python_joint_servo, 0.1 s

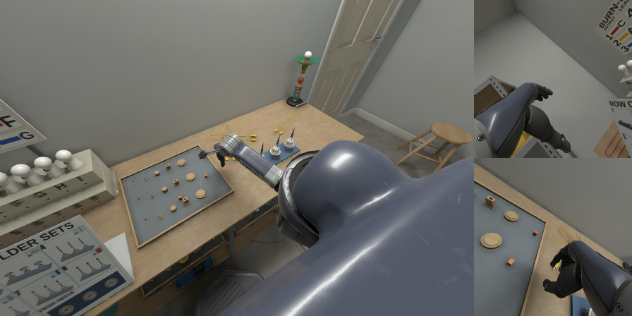R joints 70 36 -75 92 17 -68 32, 521 -350 95, 1 1 -100, 93 -36 0, 18, tips 15 23 124, 15 68 125, 6 43 74, -10 40 66, -21 39 59. L joints 82 27 -72 134 -39 -82 33, 398 457 392, 34 71 -62, -45 -46 -77, 96, tips 15 12 123, 21 -106 124, 4 -106 125, -13 -107 122, -28 -104 102. Torso joints 609. Base. Head -43 49. Camera 89 -53 717, 48 -45 -76, -68 -73 0
right.servo_j([1.229, 0.622, -1.304, 1.603, 0.291, -1.181, 0.552])
right.gripper.move(0.018)
right.move_thumb(0.015, 0.023, 0.124)
right.move_index(0.015, 0.068, 0.125)
right.move_middle(0.006, 0.043, 0.074)
right.move_ring(-0.010, 0.040, 0.066)
right.move_little(-0.021, 0.039, 0.059)
left.servo_j([1.426, 0.480, -1.265, 2.344, -0.688, -1.431, 0.583])
left.gripper.move(0.096)
left.move_thumb(0.015, 0.012, 0.123)
left.move_index(0.021, -0.106, 0.124)
left.move_middle(0.004, -0.106, 0.125)
left.move_ring(-0.013, -0.107, 0.122)
left.move_little(-0.028, -0.104, 0.102)
torso.move(0.609)
base.move(0.000, 0.000, 0.000)
head.move(-0.751, 0.857)

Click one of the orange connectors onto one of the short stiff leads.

right.servo_j([1.083, 0.581, -1.293, 1.545, 0.175, -1.173, 0.686])
right.gripper.move(0.009)
right.move_thumb(0.016, 0.025, 0.124)
right.move_index(0.015, 0.067, 0.125)
right.move_middle(0.006, 0.044, 0.074)
right.move_ring(-0.010, 0.041, 0.066)
right.move_little(-0.021, 0.038, 0.059)
base.move(0.000, 0.000, -0.001)
head.move(-0.752, 0.857)
